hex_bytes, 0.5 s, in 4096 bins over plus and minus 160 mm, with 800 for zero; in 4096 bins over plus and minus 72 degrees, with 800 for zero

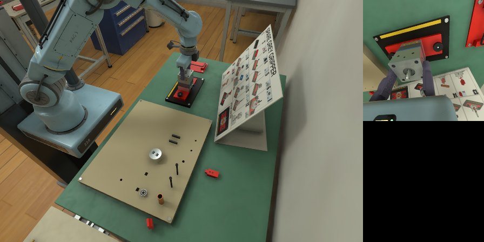R 19 526 729, 0 100 0, 40 0 92, 54. Base. Camera 602, -1 77 64, 100 2 0

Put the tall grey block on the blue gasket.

7FB8028048008008000B7800800800
